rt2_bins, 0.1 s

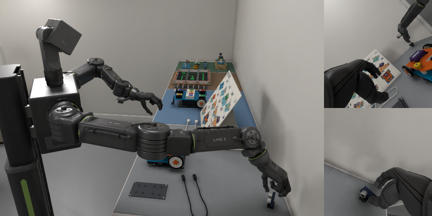R 665 -538 66, 2 -3 -100, 65 -76 3, 26, tips 13 20 104, 20 59 105, 5 59 105, -8 34 56, -18 33 50. L 473 56 147, 45 -34 -83, -66 50 -56, 44, tips 12 -11 104, 20 -67 105, 6 -68 106, -8 -34 56, -18 -33 50. Base. Camera 90 -1062 645, 32 87 -38, 93 -36 -1

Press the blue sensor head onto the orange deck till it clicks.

0 128 128 125 128 128 128 172 128 128 128 128 128 128 128 128 128 128 128 128 128 128 128 128 128 128 128 128 128 118 128 128 128 128 128 128 128 128 128 128 128 128 128 128 128 128 128 128
